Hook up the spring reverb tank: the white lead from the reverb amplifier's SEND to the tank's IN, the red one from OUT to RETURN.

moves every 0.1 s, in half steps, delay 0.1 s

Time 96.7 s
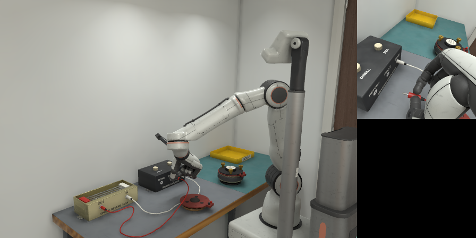C510 R499634586470592526568501574000t524551655i527577657m510564589r486561580l469559572e591530545

Rt501507497i501493496
Rt501506497i501494497
Rt500505498i500495498
R501500503i500494497m500500501r500500501
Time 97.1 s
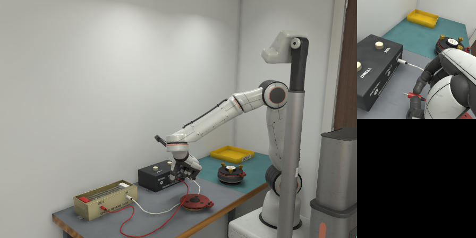C510 R499635586471592527568500573000t525551655i527577657m510564589r486561580l469559572e590530545

R493508508t501509496i501491495m500500502l501499501
R484516516t502511495i502490494
R472528525498502499500t501512495i502489494m499500500r499500499
R464534530497504498500l500501499
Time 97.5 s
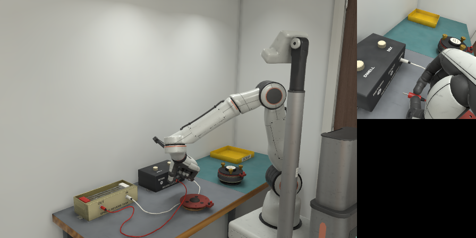C510 R495638589471592527568500573000t524551655i526577657m509564590r486561581l469559573e585532546

R466536531t502513494i503488493m500500499
R470528529500502500500t502515492i503485491r500501499
R478518522t502517491i503483490
R485510514t502519489i503481488
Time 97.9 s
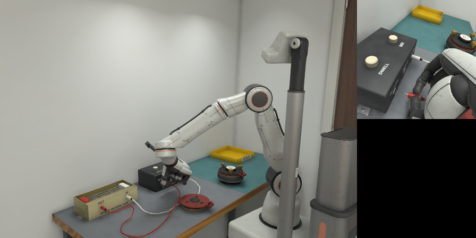C510 R489645595473593526570500571000t524551656i526577658m509564589r485561579l469560572e576534547

Rt503522488i504480487
Rt502518491i502483490m500501499r500501499
Rt502513493i502487492m500501498r500501498l500500499
R502498501t502512494i502489493r500501499
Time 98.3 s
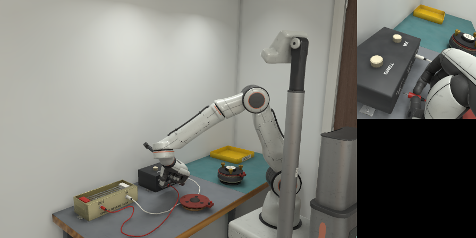C510 R488646596473593527570500571000t524551656i526577658m509565588r486562579l468560572e574535548

hold
Ri502488493m500500501l501500501
R501498503t502515492i503485491r500500501
R498498503t503516492
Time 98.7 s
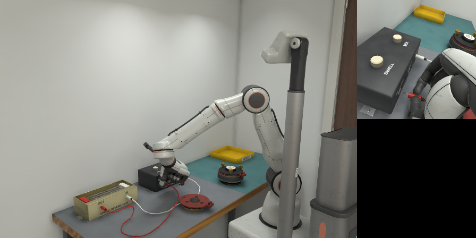C510 R488646596473592527570500572000t524551656i526577658m509565588r486562579l468560572e573535548

R496498507
R496498507
R496498507
R494498506
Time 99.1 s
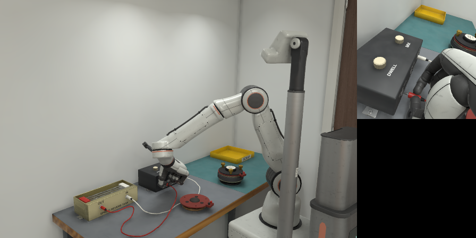C510 R486646598473593527570500571000t524551656i526577658m509565588r486562579l469560572e572536548

R497498505
hold
Rt503518490i504483489
Rt503521488i504480487
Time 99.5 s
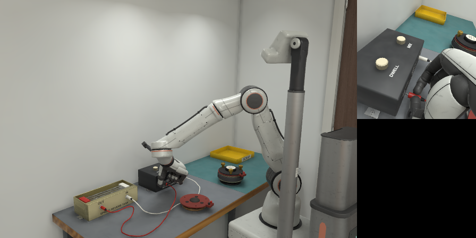C510 R486646598473592527570500572000t524551656i526577658m509565588r486562579l469560572e572536548

Rt504525486i505477484
Rt505528484i506475482
Rt505529483i506473481
Rt505530482i506472480m500499500
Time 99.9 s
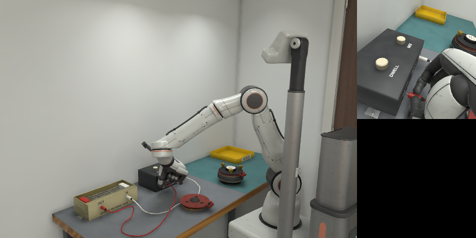C510 R485646598473592527570500572000t524551656i526577658m509565589r486562579l469560572e572536548

Rt506531480i507471478
hold
hold
R498498503500502500500
R497498505
